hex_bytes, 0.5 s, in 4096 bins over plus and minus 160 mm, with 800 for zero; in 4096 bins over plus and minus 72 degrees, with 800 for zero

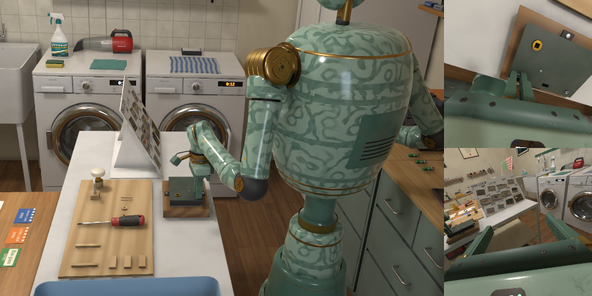R 376 714 1834, -93 14 35, 35 1 94, 110. L -24 840 1476, 0 100 0, -24 0 97, 8. Base. Camera 910, 3 41 91, 100 -6 0

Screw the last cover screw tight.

8008008008008008000008007F78027FE801E85FFD800800800
